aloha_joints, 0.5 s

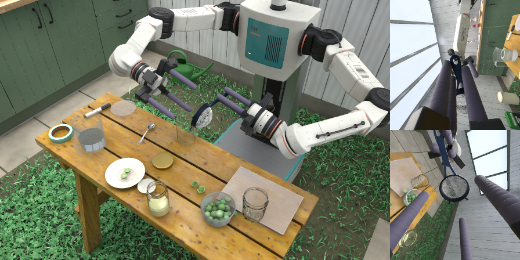R joints 103 20 84 50 149 74 149, 780 61 1121, 1 97 -25, -43 23 88, 104. L joints 81 53 105 82 25 -72 29, 679 133 1119, 0 -97 23, -15 -23 -96, 26. Torso joints 597. Camera 1377 554 1725, -59 -45 -68, -60 80 -1
[1.413, 0.931, 1.833, 1.431, 0.437, -1.264, 0.507, 0.22, 1.799, 0.353, 1.468, 0.869, 2.608, 1.298, 2.606, 0.90, 0.597]

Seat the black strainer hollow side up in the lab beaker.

[1.406, 0.924, 1.841, 1.428, 0.457, -1.266, 0.498, 0.00, 1.802, 0.360, 1.469, 0.886, 2.610, 1.288, 2.613, 0.90, 0.597]
